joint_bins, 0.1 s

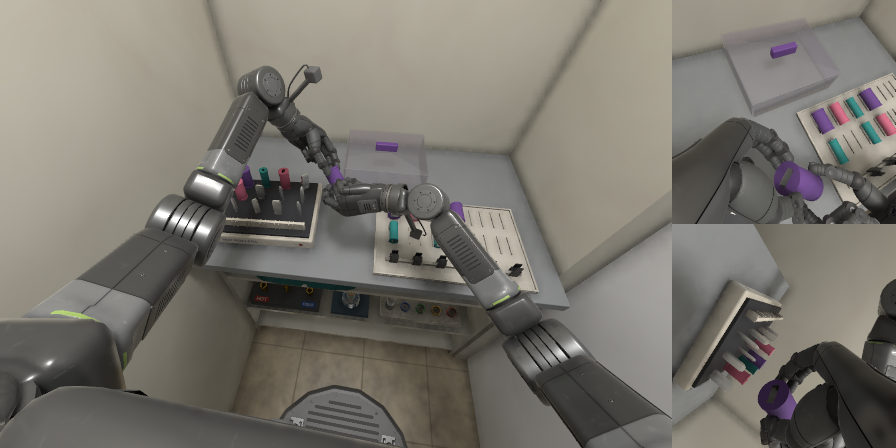R joints 37 13 -41 84 80 -45 -140, 552 82 176, 81 55 -20, -58 79 -21, 32, tips 15 23 124, 24 70 125, 6 70 125, -10 43 55, -22 41 51. L joints 59 13 -22 58 56 -95 29, 579 109 204, -48 -54 -69, -86 16 48, 32, tips 15 -22 124, 24 -69 125, 6 -69 125, -10 -40 64, -21 -39 57. Torso joints 397. Base. Head 9 51. Camera 68 13 642, 62 10 -78, 16 -99 0

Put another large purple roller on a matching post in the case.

128 128 128 128 128 128 128 45 127 121 130 129 132 129 128 132 129 128 128 128 128 128 128 128 128 128 128 128 128 128 45 128 126 127 128 130 127 128 129 128 128 128 127 128 128 128 128 128 128 128 128 128
